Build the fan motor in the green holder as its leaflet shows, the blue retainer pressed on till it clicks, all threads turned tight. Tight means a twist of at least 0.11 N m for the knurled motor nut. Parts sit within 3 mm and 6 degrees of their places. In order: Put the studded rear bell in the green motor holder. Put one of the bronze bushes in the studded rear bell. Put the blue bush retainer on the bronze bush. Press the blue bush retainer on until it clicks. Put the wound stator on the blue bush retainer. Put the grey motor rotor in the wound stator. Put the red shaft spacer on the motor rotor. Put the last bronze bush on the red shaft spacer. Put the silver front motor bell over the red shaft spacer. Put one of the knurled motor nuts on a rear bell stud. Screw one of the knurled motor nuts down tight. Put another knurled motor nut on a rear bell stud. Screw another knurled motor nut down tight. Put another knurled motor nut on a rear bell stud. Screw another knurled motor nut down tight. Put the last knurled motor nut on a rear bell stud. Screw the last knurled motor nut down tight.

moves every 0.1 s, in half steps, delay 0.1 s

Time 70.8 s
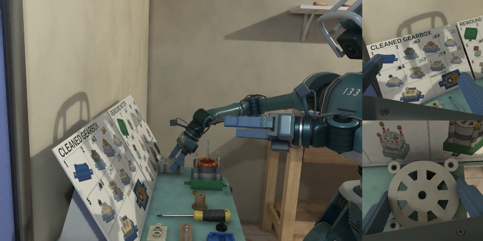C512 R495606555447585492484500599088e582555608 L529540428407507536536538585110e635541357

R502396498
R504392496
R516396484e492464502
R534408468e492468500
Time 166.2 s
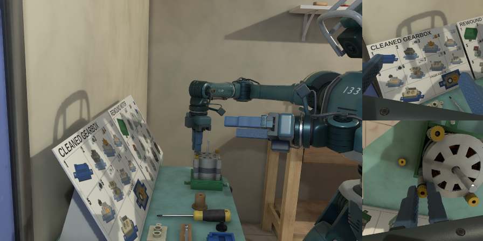C512 R518587538500600501532501405014e566537596 L529540428407507536536538585110e635540357

R500500500500618500500
R500500500500618500500
R500500500500618500500
R500500500500618500500
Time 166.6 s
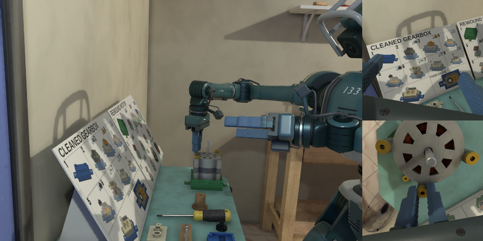C512 R518587538500600501447500415014e566538595 L529540428407507536536538585110e635540357

R500500500500616500500e498496498
R500500500500616500500
R500500500500618500500
R500500500500618500500
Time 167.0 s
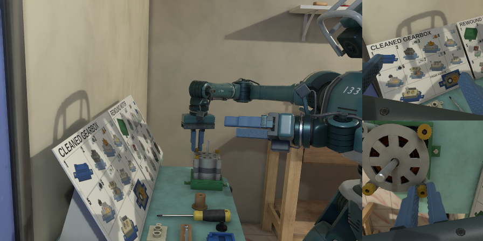C512 R518587538500600501401500487014e566538595 L529540428407507536536538585110e635540357

R500500500500616500500
R500500500500616500500
R500500500500618500500
R500500500500618500500e502496504
